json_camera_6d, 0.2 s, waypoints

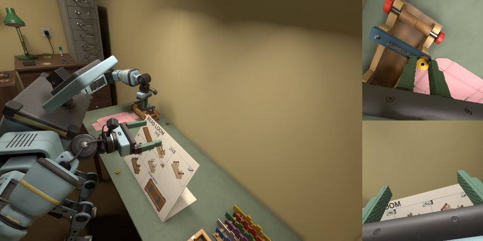R -109 43 619, 82 -17 55, 54 54 -65, 110. L -270 -104 1289, -11 83 54, -50 42 -75, 21. Base. Camera 770, 11 -83 -55
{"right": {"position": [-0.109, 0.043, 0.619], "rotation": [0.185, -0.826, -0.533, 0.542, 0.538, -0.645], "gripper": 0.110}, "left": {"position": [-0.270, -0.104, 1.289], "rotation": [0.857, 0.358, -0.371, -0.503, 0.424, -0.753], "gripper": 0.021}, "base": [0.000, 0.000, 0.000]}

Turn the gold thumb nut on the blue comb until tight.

{"right": {"position": [-0.109, 0.043, 0.619], "rotation": [0.185, -0.825, -0.533, 0.542, 0.538, -0.645], "gripper": 0.110}, "left": {"position": [-0.270, -0.103, 1.289], "rotation": [0.513, 0.512, -0.689, -0.851, 0.197, -0.487], "gripper": 0.011}, "base": [0.000, 0.000, 0.000]}
